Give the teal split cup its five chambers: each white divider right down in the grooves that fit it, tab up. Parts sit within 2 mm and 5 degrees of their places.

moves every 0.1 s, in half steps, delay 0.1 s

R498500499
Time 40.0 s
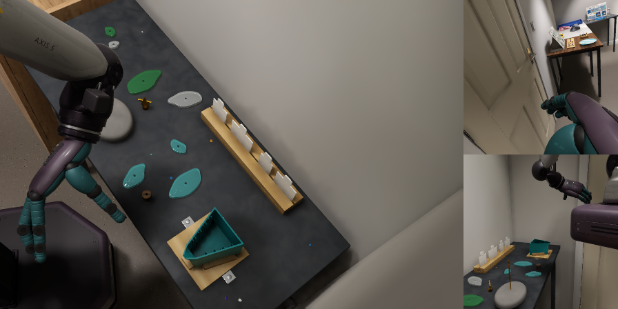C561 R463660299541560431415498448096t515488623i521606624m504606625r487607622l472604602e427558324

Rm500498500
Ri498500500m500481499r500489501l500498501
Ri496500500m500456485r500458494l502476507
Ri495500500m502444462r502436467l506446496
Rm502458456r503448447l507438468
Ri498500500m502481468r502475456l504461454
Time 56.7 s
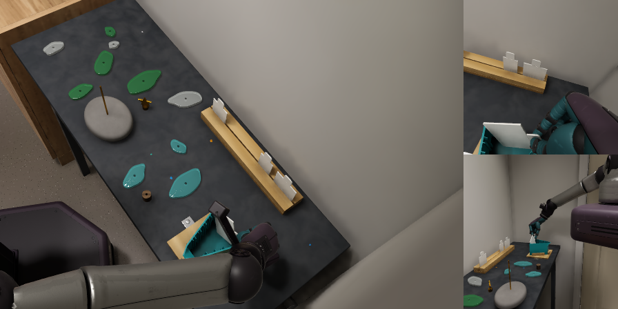C561 R528721320471592526585513551000t515538624i517551625m506544572r490540564l479539558e445633268

Rm500500497r500500497l501501497
R497494503m500500497
R497488503m500500497r500500497l500500498
R495476506m500500497r500501498l500501498
R493464508
R489452509498500496500
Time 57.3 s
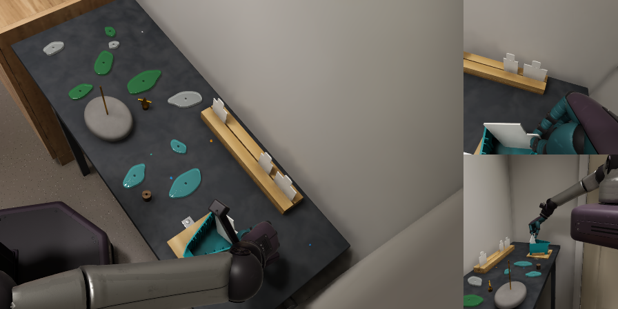C561 R528720320470592526585513551000t515539624i517552625m506544567r491540560l479540554e444632268

R488444511495500493500m500501499r499501499
R485442514489500488500
R484448515482498481500
R483456514476496476500e483420507
R481464513473496474500
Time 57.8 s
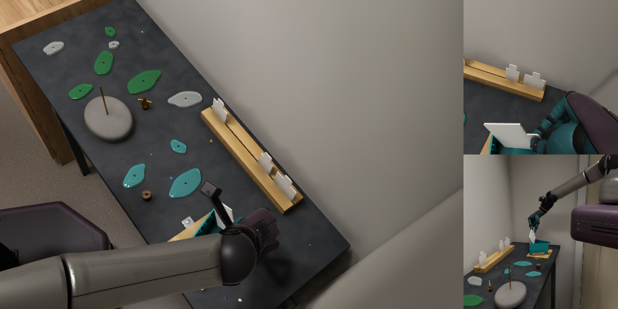C561 R526709322477595520586510551000t515539624i517552625m506545565r490541559l479541553e441620267

R482468511474496472500
R482472511474496472500
R481476513474496472500
R480482511471496472500
R478486513473496474500
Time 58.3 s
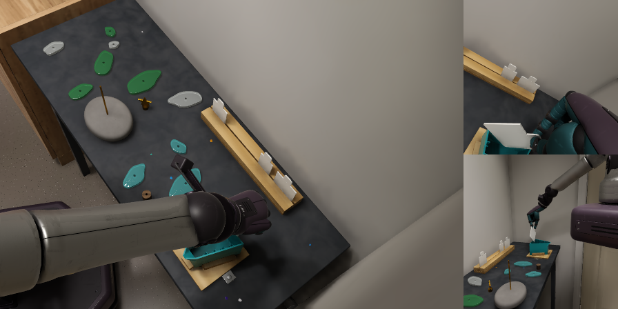C561 R524703323496600501586503552000t515539624i517552625m506545565r490541559l479541553e439600273

R478488513473496474500
R480488511476496473500e543390713
R485484508474496472500e536422712
R487484502472498471500e525456684
R487488499471498469500
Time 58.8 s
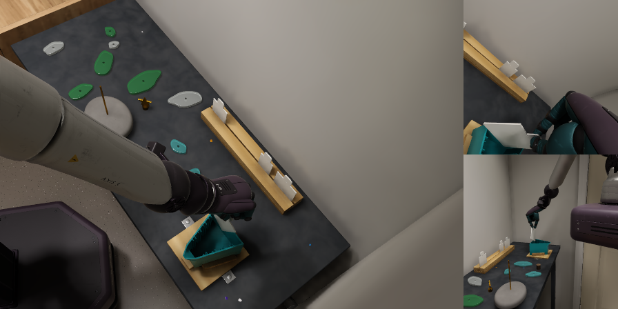C561 R520702326516597482584496555000t515539624i517552625m506545565r490541559l479541553e447576310

R484494500471498469500
R484500500471498469500
R485506502471498472500
R486512501473498474500
R489512501477498480500
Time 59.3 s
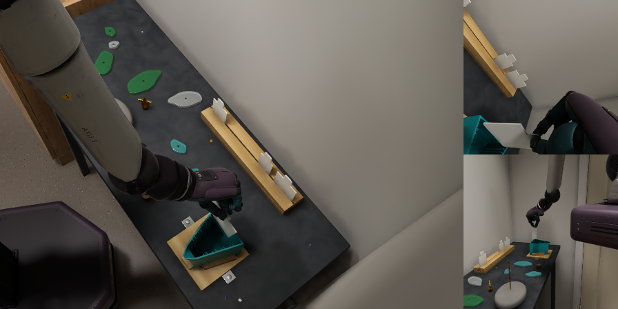C561 R518700326537586464581489558000t515539624i517552625m506545565r490541559l479541553e451575337

R493508499486498488500
hold
R497500497497500497500
hold
hold
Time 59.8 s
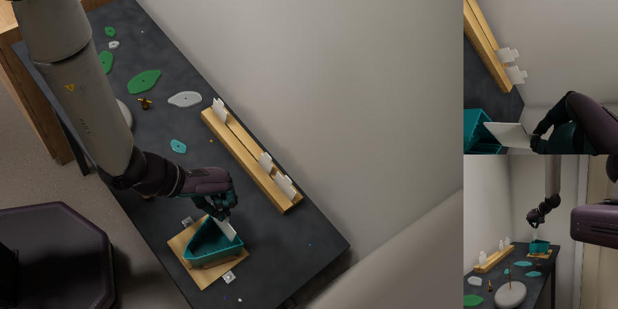C561 R518702326545578457579488560000t515539624i517552625m506545565r490541559l479541553e453579345

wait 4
R497500497
hold
hold
hold
R498504499
R498510499
R501514498498502499500
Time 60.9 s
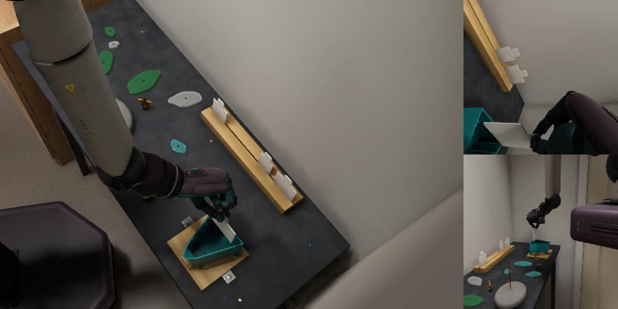C561 R517702325545578456579488560000t515539624i517552625m506545565r490541559l479541553e454579345

R503512497
R503510497
R503510497500500500500
R498512499498500499500
R495512503495500496500
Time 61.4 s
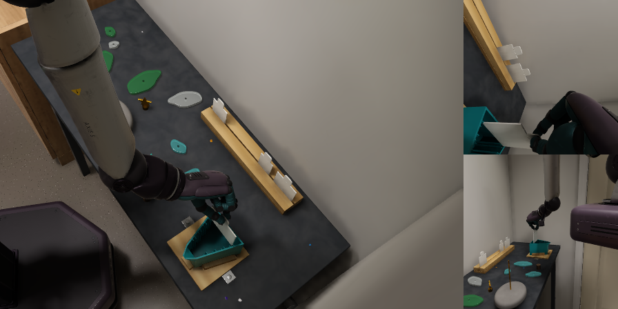C561 R518705325545577455580488559000t515539624i517552625m506545565r490541559l479541553e456582346

R495510503
hold
R497500500
hold
hold
hold
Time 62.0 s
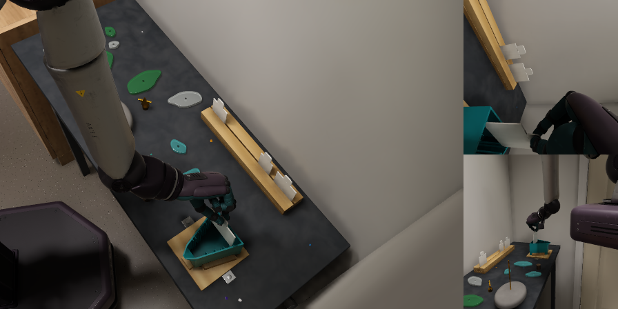C561 R518707326546576454580488559000t515539624i517552625m506545565r490541559l479541553e457584348

R498512499498500499500
R497526500
R496542499498498499500
R496550499
R497554497
